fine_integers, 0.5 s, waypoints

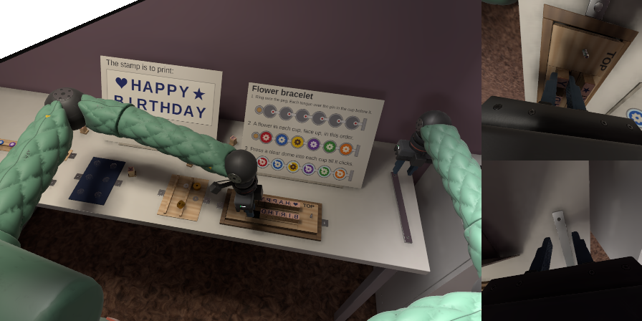R 841 -666 866, 0 0 -100, 12 -99 0, 36. L 580 -210 842, 1 -18 -98, 100 7 0, 17. Camera 58 -281 1724, 62 13 -78, 24 -97 3
84067,-66636,86589,-31324,-1924,-49,3578,57988,-20980,84213,20525,21953,-1900,1679

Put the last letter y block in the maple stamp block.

84050,-66563,86681,-31330,-1930,-46,3578,57980,-20928,84212,20545,21941,-1958,3988
